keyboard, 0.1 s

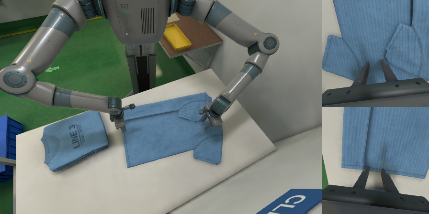R -195 866 340, 0 100 0, 27 0 -96, 44. L 327 866 362, 0 100 0, -27 0 96, 44. Base. Camera 921, 4 87 49, 100 -5 0

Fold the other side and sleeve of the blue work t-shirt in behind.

R> d4 s12 L> d4 s13
